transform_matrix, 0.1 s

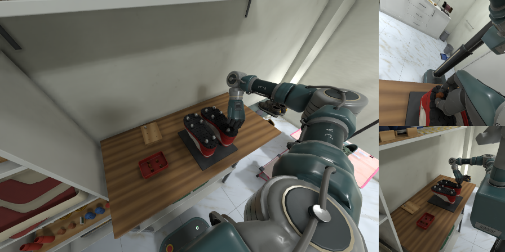R 367 -451 194, 0 0 -100, -87 49 0, 3, tips 16 34 124, 16 60 125, 6 44 66, -10 41 58, -21 40 53. Base. Head -30 49. Camera 120 -45 680, 57 -33 -76, -50 -87 0
matrix: -0.494 -0.869 -0.004 0.367 -0.869 0.494 0.003 -0.451 -0.001 0.005 -1.000 0.194; gripper: 0.003; thumb: 0.016 0.034 0.124; index: 0.016 0.060 0.125; middle: 0.006 0.044 0.066; ring: -0.010 0.041 0.058; little: -0.021 0.040 0.053
base: 0.000 0.000 0.000
head: -0.525 0.855

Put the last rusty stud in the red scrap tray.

matrix: -0.054 -0.999 -0.006 0.367 -0.999 0.054 0.002 -0.451 -0.002 0.006 -1.000 0.194; gripper: 0.000; thumb: 0.016 0.047 0.119; index: 0.019 0.044 0.119; middle: 0.006 0.044 0.064; little: -0.021 0.041 0.052
